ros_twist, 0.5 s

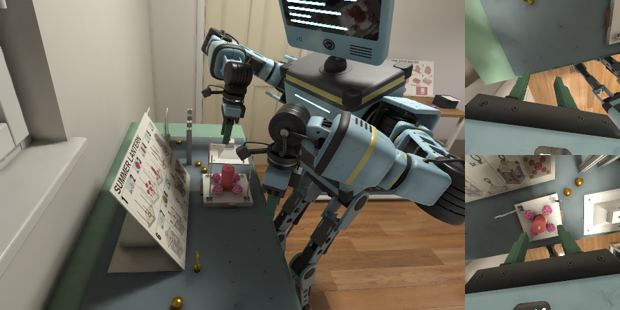R 423 -79 1090, 11 -4 -99, -38 -92 -1, 56. L 483 280 1094, 0 0 -100, -76 -65 0, 47. Base. Camera 827 648 1514, -45 -73 -51, -88 47 8

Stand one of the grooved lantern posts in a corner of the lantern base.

right_twist: {linear: {x: 0.053, y: -0.195, z: 0.008}, angular: {x: 0.04, y: 0.09, z: 0.02}}
right_gripper: {position: 0.056}
left_twist: {linear: {x: 0.000, y: 0.000, z: 0.000}, angular: {x: 0.00, y: 0.00, z: 0.00}}
left_gripper: {position: 0.047}
cmd_vel: {linear: {x: 0.000, y: 0.000}, angular: {z: 0.000}}
